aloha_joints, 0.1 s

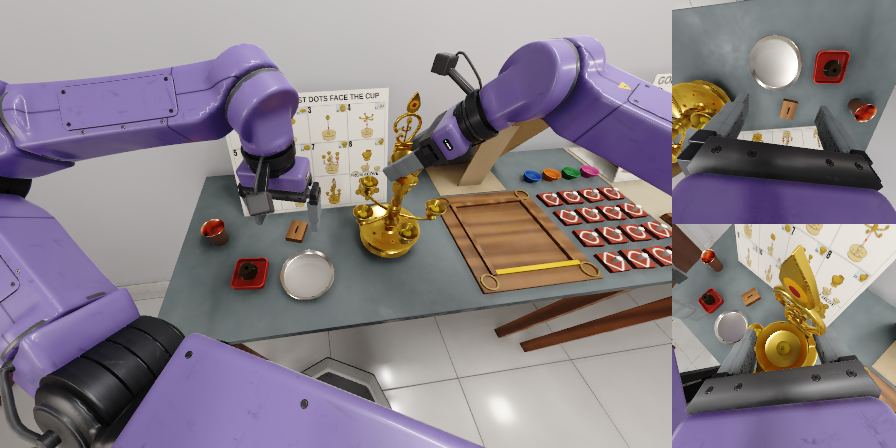R joints 120 36 85 96 106 72 -36, 503 15 236, 15 63 -76, 97 -24 0, 75. L joints 148 57 66 127 90 115 -145, 343 187 181, 0 0 -100, -16 99 0, 94. Torso joints 609. Base. Head 18 52. Camera 122 23 498, 59 19 -79, 31 -95 0
[2.576, 1.003, 1.145, 2.213, 1.571, 2.012, -2.528, 1.00, 2.091, 0.620, 1.482, 1.676, 1.857, 1.248, -0.632, 0.80, 0.609, 0.000, 0.000, 0.000, 0.312, 0.905]

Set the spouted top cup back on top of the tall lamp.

[2.576, 1.003, 1.146, 2.214, 1.572, 2.012, -2.527, 1.00, 2.083, 0.632, 1.478, 1.696, 1.851, 1.234, -0.623, 0.69, 0.609, 0.000, 0.000, 0.000, 0.314, 0.902]
